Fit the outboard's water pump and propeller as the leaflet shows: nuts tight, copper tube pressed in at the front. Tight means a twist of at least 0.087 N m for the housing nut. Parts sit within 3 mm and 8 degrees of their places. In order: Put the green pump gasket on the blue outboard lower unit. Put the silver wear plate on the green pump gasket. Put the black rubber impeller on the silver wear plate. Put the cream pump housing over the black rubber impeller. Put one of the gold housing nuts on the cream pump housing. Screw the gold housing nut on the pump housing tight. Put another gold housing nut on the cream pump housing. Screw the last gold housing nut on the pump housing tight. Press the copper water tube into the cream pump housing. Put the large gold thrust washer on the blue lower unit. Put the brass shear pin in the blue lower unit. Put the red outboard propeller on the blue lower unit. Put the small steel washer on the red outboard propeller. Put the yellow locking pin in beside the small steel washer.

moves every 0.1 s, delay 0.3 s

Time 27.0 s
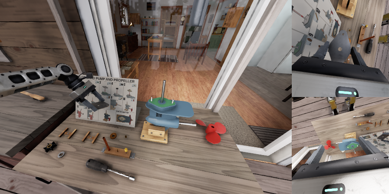C537 R525501283500600500401500516110e583471247 L435588351556583491488498401069e383533287 E509536

L545466507502502501500
L546466504e521482517
L547466501501501500500
L547466498501501500500
L547467496501501501500
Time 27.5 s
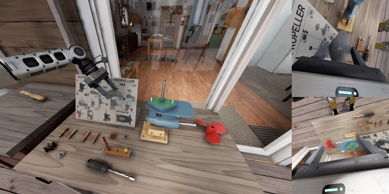C537 R525501283500600500401500516110e582471247 L456570355554584492485500401069e391528295 E509536

L547467493501501501500
L547469490e527478510
L546470486500501501500e527479508
L546471483e528480507
L546473480500500501500
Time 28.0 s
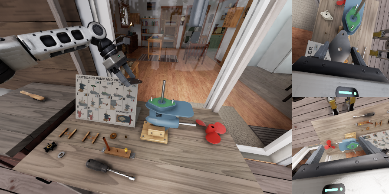C537 R525501283500600500401500516110e582471247 L482553353553585492484501401069e404518304 E509536

L546476478500500501500
L542482477500500501500
L536490478500500501500
L524502484500500501500
L513512491
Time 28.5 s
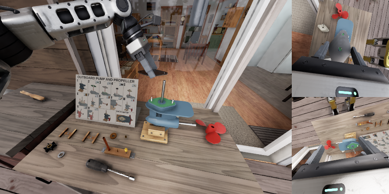C537 R525501283500600500401500516110e582471247 L507538343550586492483500401069e420507307 E509536

L505511497
L501505499
hold
hold
hold
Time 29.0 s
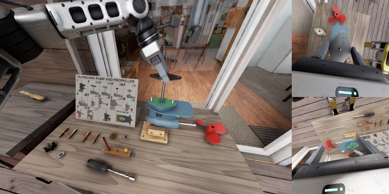C537 R525501283500600500401500516110e582471247 L516541337549587492483500401069e426505308 E509536

L500499500
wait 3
L500504500
L499508501e499501500
L499510501e498501500
L500509500
L500511500
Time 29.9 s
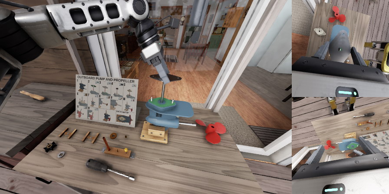C537 R525501283500600500401500516110e582471247 L516542337549587492483500401069e426506309 E509536

L500514500
L500522500
L500528500
L500530500
L500528500
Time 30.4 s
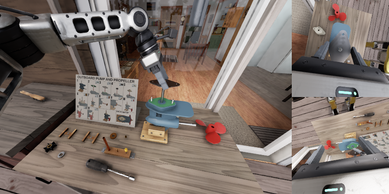C537 R525501283500600500401500516110e582471247 L516549338549587492483500401069e425508309 E509536

L500521500
L500513500e498503500
Le501499500
L500501500
hold
